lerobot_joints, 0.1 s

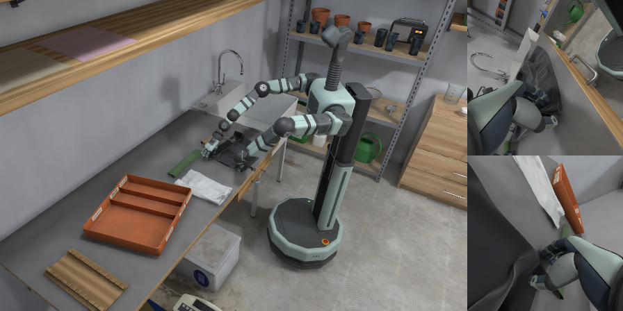R joints 90 -1 41 46 16 -7 -68, 677 -19 864, 17 -13 -98, 71 70 3, 42, tips 12 11 104, 18 66 105, 3 67 105, -10 66 102. L joints 103 15 15 75 -28 -38 -109, 515 101 863, 16 -13 -98, 37 93 -6, 28, tips 12 -21 103, 17 -59 104, 3 -65 105, -10 -63 102. Torso joints 782. Base. Camera 740 1450 2039, -11 -78 -62, -99 11 3
{"right_j1.pos": 90.1, "right_j2.pos": -0.9, "right_j3.pos": 41.4, "right_j4.pos": 46.5, "right_j5.pos": 16.0, "right_j6.pos": -7.1, "right_j7.pos": -68.1, "right_grip.pos": 52, "right_thumb_x.pos": 11.8, "right_thumb_y.pos": 11.4, "right_thumb_z.pos": 104.5, "right_index_x.pos": 17.8, "right_index_y.pos": 65.6, "right_index_z.pos": 105.3, "right_middle_x.pos": 3.5, "right_middle_y.pos": 66.7, "right_middle_z.pos": 105.2, "right_ring_x.pos": -10.5, "right_ring_y.pos": 65.8, "right_ring_z.pos": 102.5, "left_j1.pos": 102.8, "left_j2.pos": 14.8, "left_j3.pos": 15.2, "left_j4.pos": 75.3, "left_j5.pos": -27.6, "left_j6.pos": -38.0, "left_j7.pos": -109.2, "left_grip.pos": 35, "left_thumb_x.pos": 12.2, "left_thumb_y.pos": -21.3, "left_thumb_z.pos": 103.4, "left_index_x.pos": 17.2, "left_index_y.pos": -59.5, "left_index_z.pos": 104.4, "left_middle_x.pos": 3.2, "left_middle_y.pos": -64.6, "left_middle_z.pos": 104.6, "left_ring_x.pos": -10.5, "left_ring_y.pos": -63.4, "left_ring_z.pos": 102.2, "t1.pos": 781.9, "forward.pos": 0.0, "left.pos": 0.0, "turn_left.pos": 0.0}

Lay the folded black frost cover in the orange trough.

{"right_j1.pos": 90.1, "right_j2.pos": -0.2, "right_j3.pos": 41.4, "right_j4.pos": 47.8, "right_j5.pos": 15.4, "right_j6.pos": -6.1, "right_j7.pos": -68.2, "right_grip.pos": 40, "right_thumb_x.pos": 13.0, "right_thumb_y.pos": 16.5, "right_thumb_z.pos": 104.4, "right_index_x.pos": 17.6, "right_index_y.pos": 60.4, "right_index_z.pos": 105.3, "right_middle_x.pos": 3.5, "right_middle_y.pos": 62.0, "right_middle_z.pos": 105.2, "right_ring_x.pos": -10.4, "right_ring_y.pos": 61.4, "right_ring_z.pos": 102.5, "left_j1.pos": 102.5, "left_j2.pos": 14.8, "left_j3.pos": 15.4, "left_j4.pos": 75.4, "left_j5.pos": -27.8, "left_j6.pos": -37.9, "left_j7.pos": -109.2, "left_grip.pos": 0, "left_thumb_x.pos": 16.2, "left_thumb_y.pos": -49.3, "left_thumb_z.pos": 93.4, "left_index_x.pos": 17.2, "left_index_y.pos": -43.5, "left_index_z.pos": 100.4, "left_middle_x.pos": 3.2, "left_middle_y.pos": -52.6, "left_middle_z.pos": 102.6, "left_ring_x.pos": -10.5, "left_ring_y.pos": -57.4, "left_ring_z.pos": 102.2, "t1.pos": 781.5, "forward.pos": 0.1, "left.pos": 0.0, "turn_left.pos": 0.0}
